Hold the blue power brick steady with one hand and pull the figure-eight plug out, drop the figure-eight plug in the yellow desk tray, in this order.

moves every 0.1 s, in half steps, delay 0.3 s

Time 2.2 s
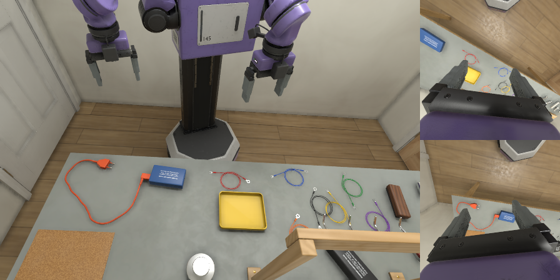C551 R439602388500600500594500533094e478519457 L542600376500600500594500533094e567537456

hold
B505500496
B516500484
B531499468
R500504492 B544498455
R498506490 L497506488 B554497447
B558497443
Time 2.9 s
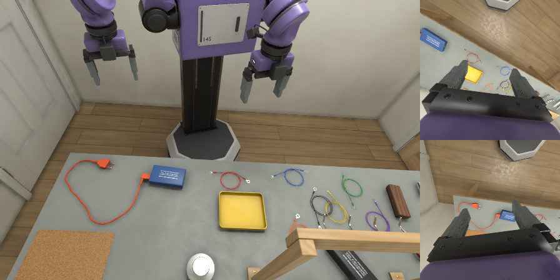C551 R437602387500600500595500530094e478519455 L539599372500600499595500530094e567537452

B557497444
B550498451
B540498461
B526499474
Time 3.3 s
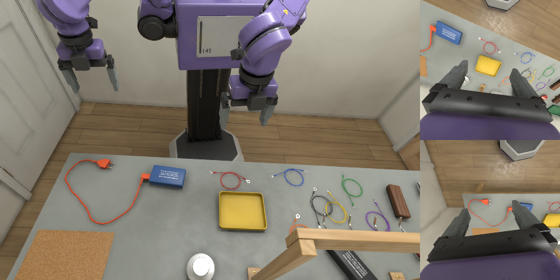C551 R423603375500600500599500513094e475519435 L521601341500600500599500512094e563537414

hold
R504496505 L504496507
hold
hold
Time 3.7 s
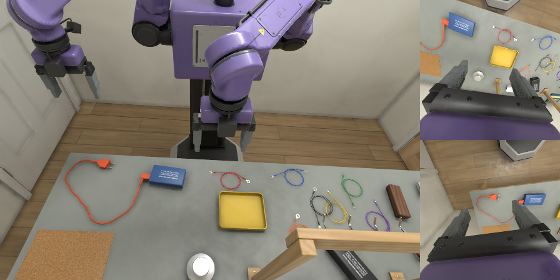C551 R415603370500600501600500504094e473519426 L510601329500600501600500504094e558537398

R499502496
hold
hold
hold
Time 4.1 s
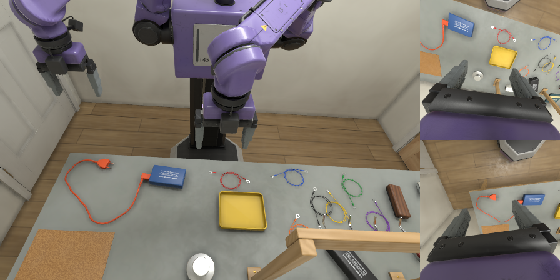C551 R416602371500600500600500505094e473519426 L512600330500600500600500505094e559537399

L501498504
hold
hold
R506508492503508497500 L492508502498508501500
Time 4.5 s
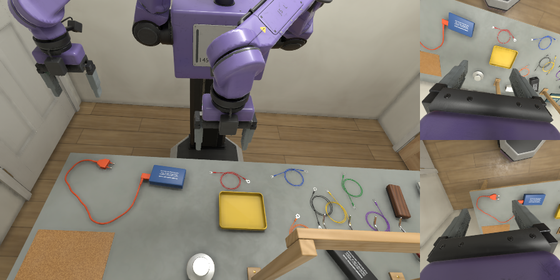C551 R416602371500600500600500505094e473519426 L511600330500600500600500504094e559537399

R512516486506516492500 L486514508499518502500
R522528477511526488500 L477524513497528503500
R526534469514534485500 L469532516495536506500
R531540466516538483500 L467536516495540506500
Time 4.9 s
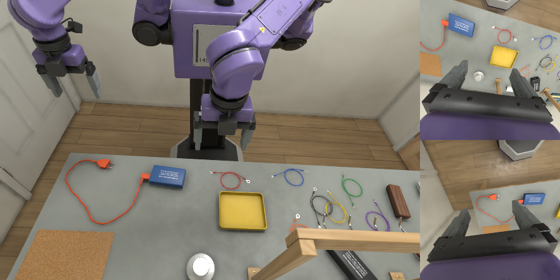C551 R417604370502600502600498500094e472520424 L510601331500600499600500500094e559537399

R532540467515540481500 L467536516495542506500
R533540469515540481500 L468536518495544506500
R533540469515540481500 L468536518495544506500
R533540469516540483500e472520450 L469538516495544506500
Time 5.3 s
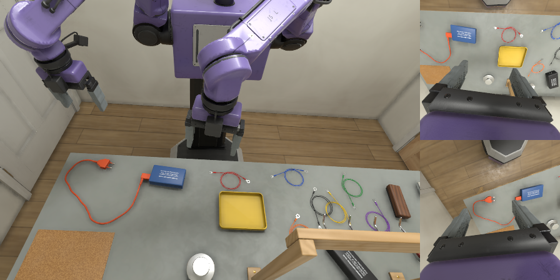C551 R422610365513599510597490478094e468522415 L505607333496600497597503477094e559537399

R533538471516540483500e474522454 L471538515495542506500
R533538471516540483500 L471540515495542506500
R534538473515540481500 L471540515493542506500
R532538476515540481500 L471540515493542506500
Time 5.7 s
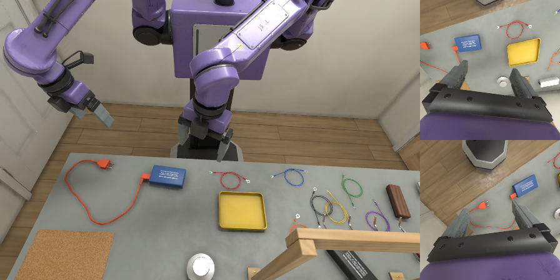C551 R427616360525596514588484456094e464524408 L500613336493600496589505454094e559538398

R530540476515540481500 L472540512495542506500
R530540476516540483500 L474540512495542506500
R530538476516540483500 L476542511495542506500
R533538478515540481500e471524471 L476542511495542506500
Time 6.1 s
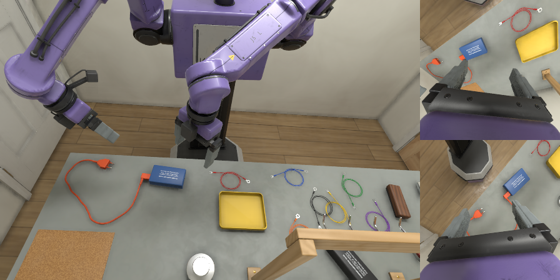C551 R434624355541590516570480432094e457529400 L494621339488599495571506430094e560541395

R532538480515540481500 L476542511495542506500
R530538481515540481500 L478542509495542506500
R530536481516540483500 L478542509495542506500e509536474
R528538483516540483500 L479544508494542508500e509536474
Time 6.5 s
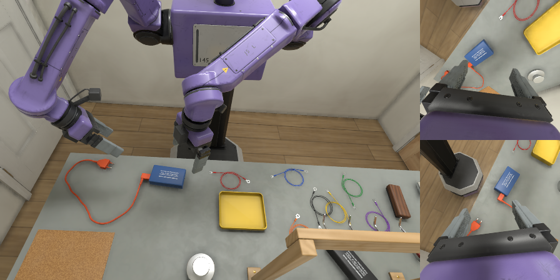C551 R440631351554583513549481415094e451533394 L490629341483599497550505414094e561545391

R531538484516540483500 L481544508494542508500e507538475
R529538485515540481500 L481544508495544506500
R529536485515540481500 L481544508495544506500
R528536488516540483500 L481546508495542506500
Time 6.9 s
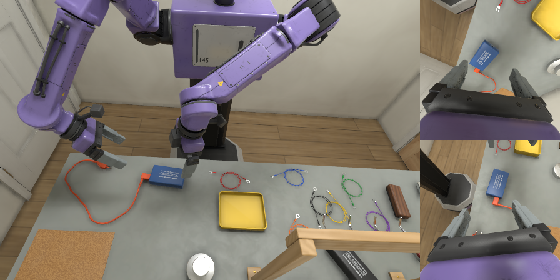C551 R445638347565576506524487404094e446537391 L486637342479598498526504403094e562551387

R526538488516538483500e479522485 L483546507495540506500
R526536490512532486500e485522484 L487544504495534506500
R523532493509524489500e490520486 L489540503497524503500
R513520496505514494500 L492526502497514503500
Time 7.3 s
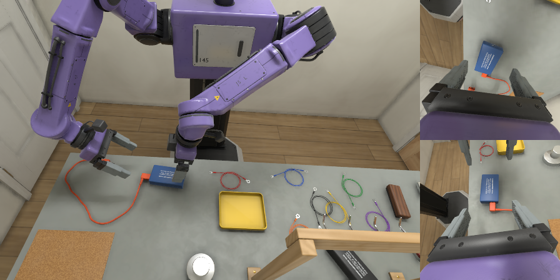C551 R449644345573569497502494400094e442540389 L483644343476597502502502400094e562557384

R506510500 L496512501
hold
hold
hold
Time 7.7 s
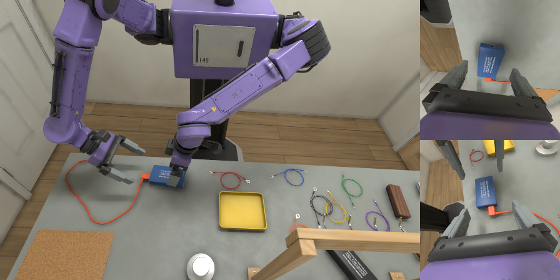C551 R453649344576564491488500401094e439544386 L481650344474597503488500401094e561563382

R504502499500500500460 L496514501
R508504500500500500460 L490530503501498498500
R513510500500500500460 L487546506
R515514500500500500472 L485552505
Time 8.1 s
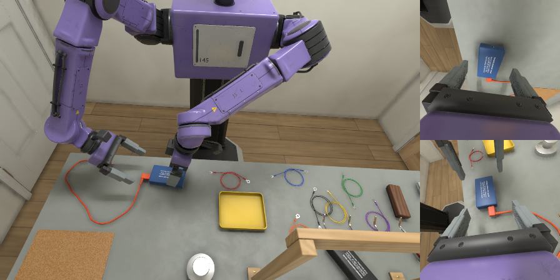C551 R453649344576564491488500401094e439544386 L481650344474597503488500401094e561563382

R516516499 L487548504
R516518499 L489540503
R515520500 L492530502
R513520500 L494522502500500500460
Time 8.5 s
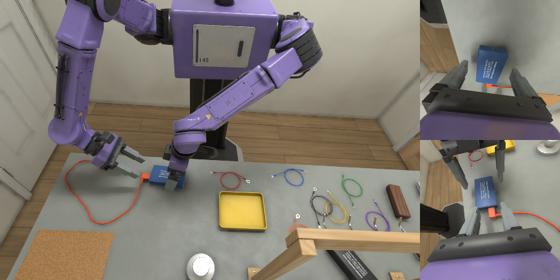C551 R455651344576564490488500401036e440545386 L478658344475597504488501401094e558567381

R510516499 L496512501500500500460
R508514500 L498506501500500500460
L500502500
hold
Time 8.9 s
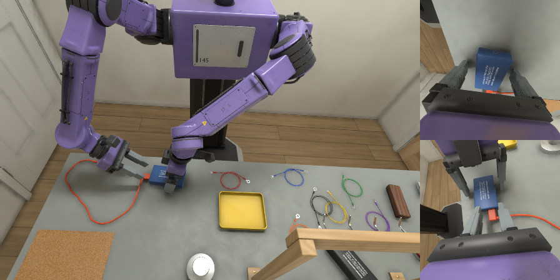C551 R458655344576564491488500401036e440547384 L477664345475597504488501401094e555572381

L502500499500500500460
L501500502500500500460
L500500500498500501490
L500500500498500501490
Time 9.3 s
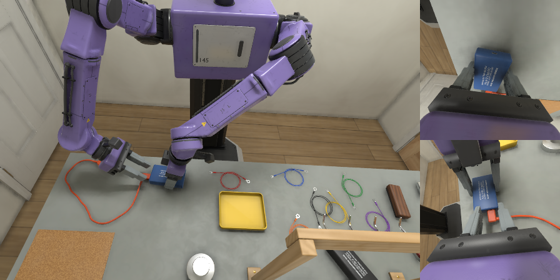C551 R458656344576564491488500401036e440548383 L477664345475597504488501401063e555572381

L500500500500500500490
hold
hold
hold
R502510501
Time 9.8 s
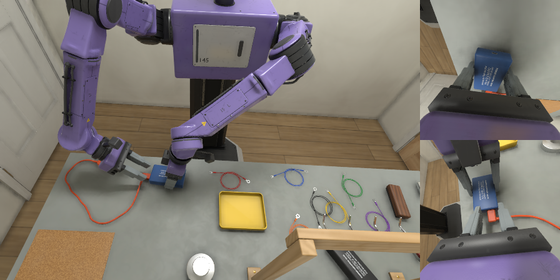C551 R458656344576564491488500401036e440548383 L477664345475597504488501401064e555572381

R504518501500498500500
R504524501
R504522501e505518488
R504518501
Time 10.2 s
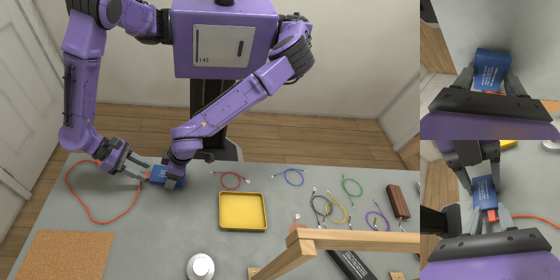C551 R459658344576564491488500401036e440549383 L477664345475597504488501401064e555572381

hold
R502506499
R500502500
hold
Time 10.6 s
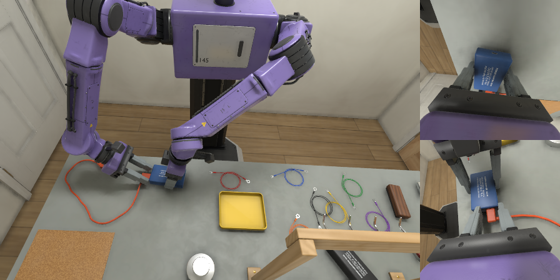C551 R459661344576564491489500401036e441551381 L477664345475597504488501401064e555572381

R500498500500500500464
hold
hold
hold
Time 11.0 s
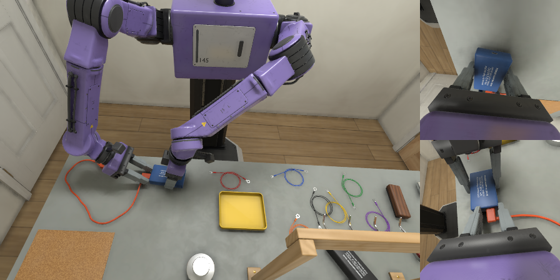C551 R459661344576564491489500401032e441552381 L477664345475597504488501401064e555572381

hold
R496500501
R490500503
R480500504
R468500505
R457500504 L506500498498500501500
R447500505
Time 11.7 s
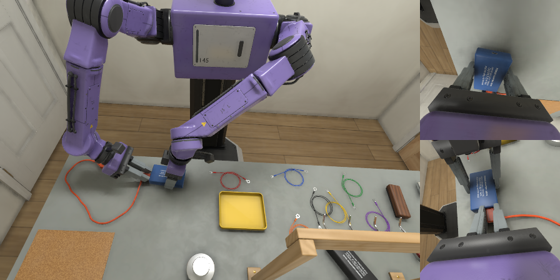C551 R459661344576564491489500401019e440552381 L477664345475597504488501401064e555572381

R441500505
R441500505e486502502 L519500494
R470498503
hold
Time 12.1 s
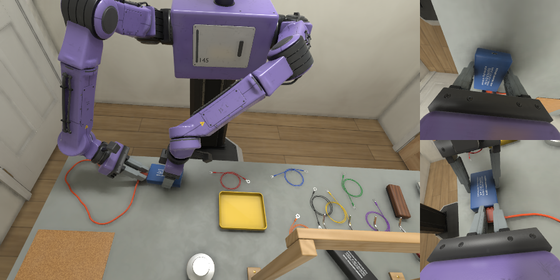C551 R454661345578563492489500401019e436553381 L475664345473596503488500401064e555572381

hold
hold
L500500500499500498530
hold
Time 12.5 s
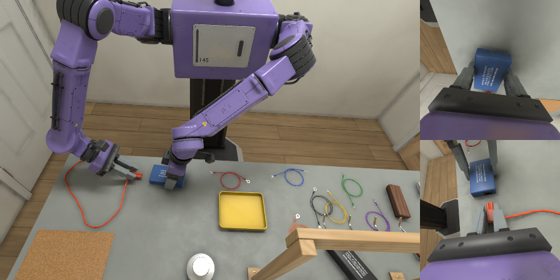C551 R448661345576564491489500401019e435553381 L477664345474597503488500401064e555572381

hold
L500500500500500500500
hold
hold
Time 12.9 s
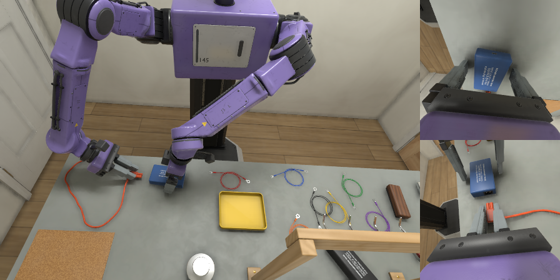C551 R448661345576564491489500401019e435553381 L477664345475597503488500401094e555572381

R500496500 L504496499
R498476501 L515478500
R502448499 L533458498
R517416493501506502500e527434536 L562442498e564450498
R536396487501510504500e547418546 L593436495e590444500
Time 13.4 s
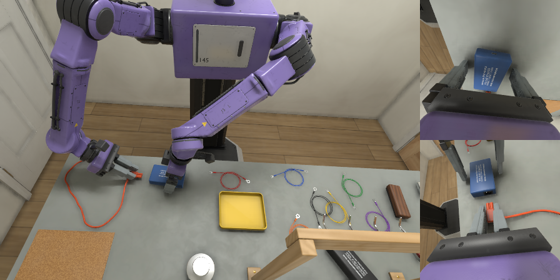C551 R448660345576564491489500401019e435552382 L478663344475597503488500401094e556571381

R563394479502514506500e564418554 L613440495
R584406473502516506500e572428553 L624448494
R601426468502516506500e577442548 L628458495
R611440465502516506500e578456544 L628462495
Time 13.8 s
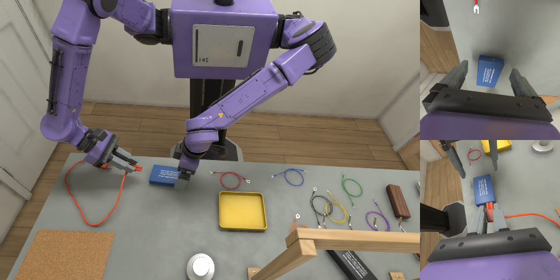C551 R452646344575566488484500401019e439543387 L489654344475597503488500401094e565564381

R618456463501516504500e578470537 L630468495
R623466463501516504500e578482531 L632472496
R625478465501514504500 L634474495
R625486463502514506500e553494517 L632476496
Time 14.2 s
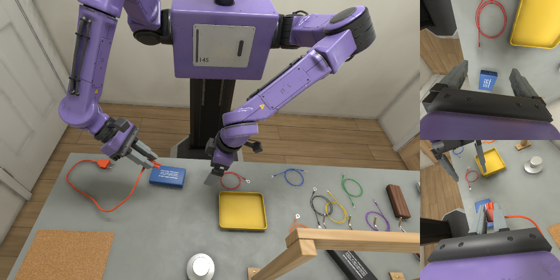C551 R472632337570569481473501404019e456531398 L514645343474597503488500401094e589554385

R626496462502514506500e534500509 L632478496
R626504462501514504500e516506499 L632480496
R626514462501514504500e509514487 L634484495
R625522463501514504500e505522475 L630484494
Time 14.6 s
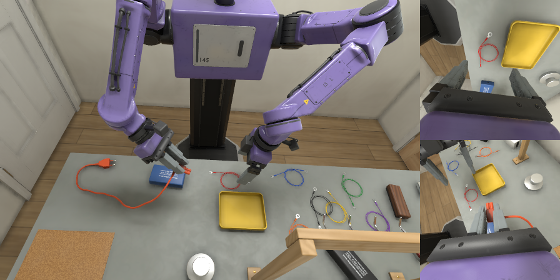C551 R495629331566572477465501406019e467529401 L537641342474597503488500401094e607552393

R623530463499516504500e510532464 L613488495
R619542464499516504500e516542457 L591490498
R611556465500518506500e525556451 L554494498
R602570465502518506500e530568447 L525498499
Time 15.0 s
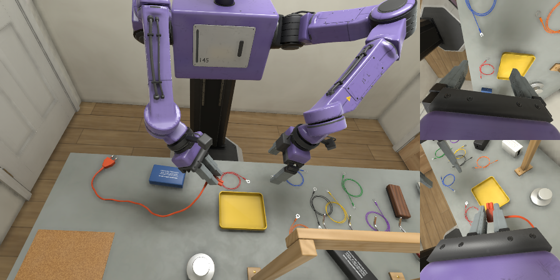C551 R514632325562574473458501409019e468532399 L557638342474596503488500401094e619554400

R585584470501514504500e527578444
R565592479499510502500
R538582487
R517560493
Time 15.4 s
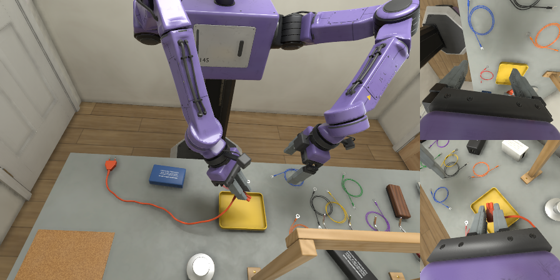C551 R534643319556576468449501414019e473541391 L567637341474597503488500401094e625555405

R503534497
hold
hold
hold
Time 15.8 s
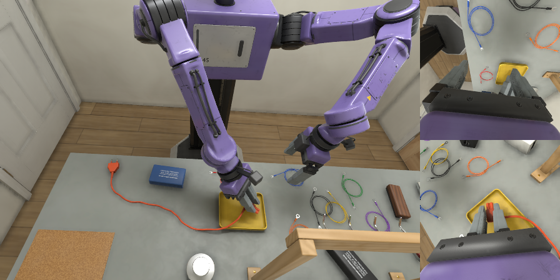C551 R541657317554577465446500416019e476554382 L567637341475597503488500401094e625555405

hold
R500510500502500499500
R500518500
R500520500
R500514500500500500531
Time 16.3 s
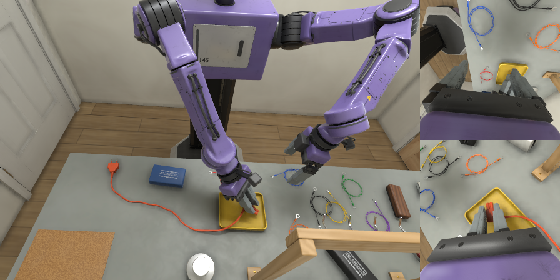C551 R541657317554577465446500416019e475554382 L567637341475597503488500401094e625555405

R500506500
hold
hold
R500498500
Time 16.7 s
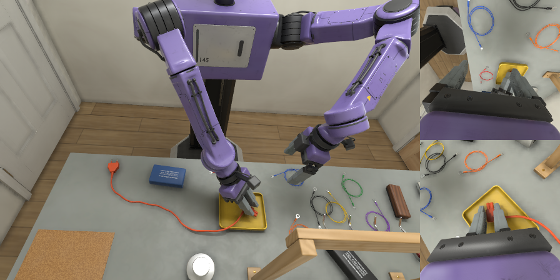C551 R541660317554577466446500416036e475557381 L567637341475597503488500401094e625555405

R498482501
R496462501
R493436504
R486418510
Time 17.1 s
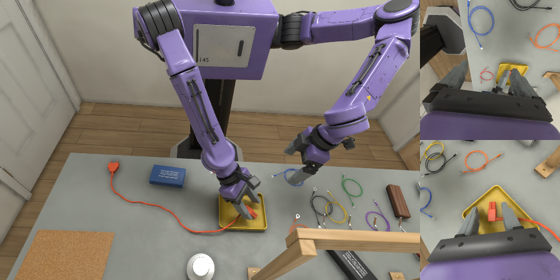C551 R541660317554577466446500416050e475557381 L567637341475597503488500401094e625555405

R477410515e491430547
R470412519e483432547
R468428520
R472444519
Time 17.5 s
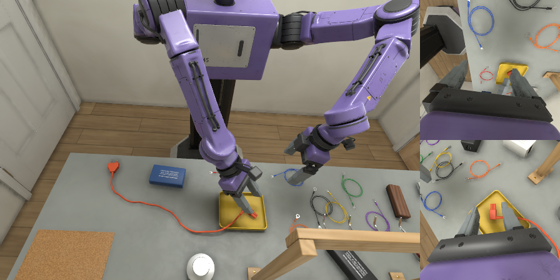C551 R539647319554577466446500416050e475546387 L567637341475597503488500401094e625555405

R481468512
hold
R498498501
hold
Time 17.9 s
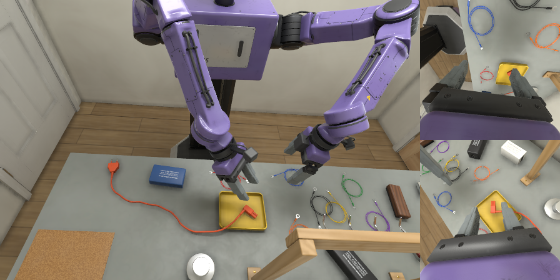C551 R534636322554577466446500416050e472537394 L567637341475597503488500401094e625555405

hold
hold
hold
hold
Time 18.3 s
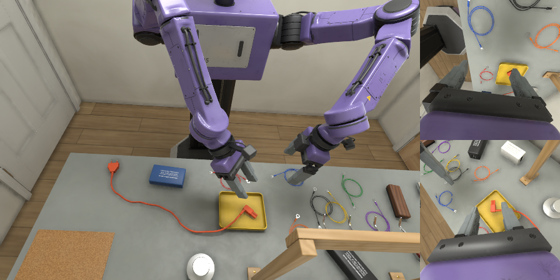C551 R534635322554577466446500416050e472537394 L567637341475597503488500401094e625555405

hold
hold
hold
hold
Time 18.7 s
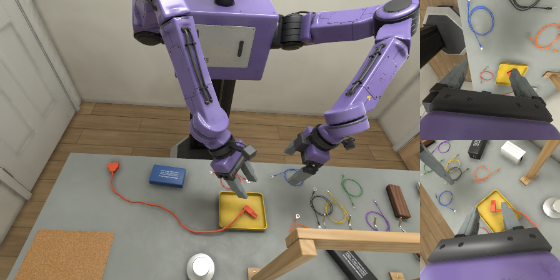C551 R534635322554577466446500416050e472537394 L567637341475597503488500401094e625555405

hold
hold
hold
hold
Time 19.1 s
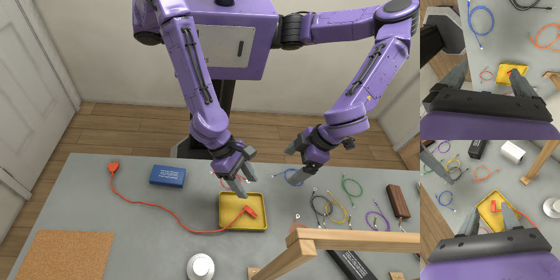C551 R534635322554577466446500416050e472537394 L567637341475597503488500401094e625555405

done
